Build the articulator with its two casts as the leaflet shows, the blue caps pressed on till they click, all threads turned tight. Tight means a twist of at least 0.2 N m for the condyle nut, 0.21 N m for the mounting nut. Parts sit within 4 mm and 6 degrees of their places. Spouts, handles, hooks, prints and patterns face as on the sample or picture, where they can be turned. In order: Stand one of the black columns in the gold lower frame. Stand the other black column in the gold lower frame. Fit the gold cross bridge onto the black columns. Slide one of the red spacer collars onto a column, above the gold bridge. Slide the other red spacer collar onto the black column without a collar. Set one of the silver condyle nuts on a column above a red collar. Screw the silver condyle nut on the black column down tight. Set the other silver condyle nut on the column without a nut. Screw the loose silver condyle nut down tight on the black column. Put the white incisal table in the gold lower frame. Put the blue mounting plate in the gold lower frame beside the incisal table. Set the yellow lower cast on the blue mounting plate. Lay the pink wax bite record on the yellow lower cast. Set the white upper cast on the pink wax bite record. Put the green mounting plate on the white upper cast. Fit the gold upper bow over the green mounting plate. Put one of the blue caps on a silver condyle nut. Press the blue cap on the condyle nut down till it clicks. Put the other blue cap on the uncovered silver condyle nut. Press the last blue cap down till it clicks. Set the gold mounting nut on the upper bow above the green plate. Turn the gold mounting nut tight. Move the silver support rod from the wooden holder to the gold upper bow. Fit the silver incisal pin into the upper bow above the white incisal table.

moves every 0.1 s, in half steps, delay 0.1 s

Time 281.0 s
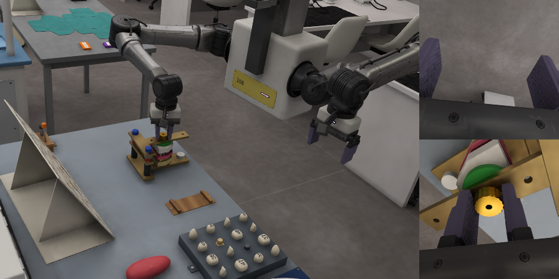C531 R487707588500600500402500480029e442645654 L597653503500600500432500574094e663591548

R500510500500552500500e500502498
R500510500500582500500e502500496
R500510500500602500500e502502496
R500510500500612500500e502506496
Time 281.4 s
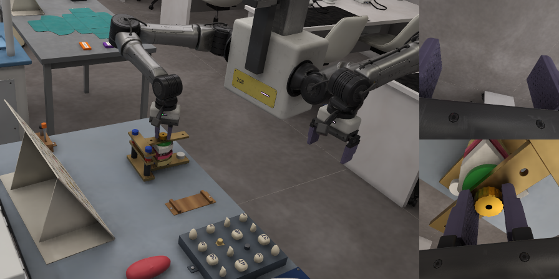C531 R487707588500600500401500511029e442644654 L597653503500600500432500574094e663590548

R500510500500616500500
R500510500500616500500
R500510500500616500500
R500510500500616500500e500506498
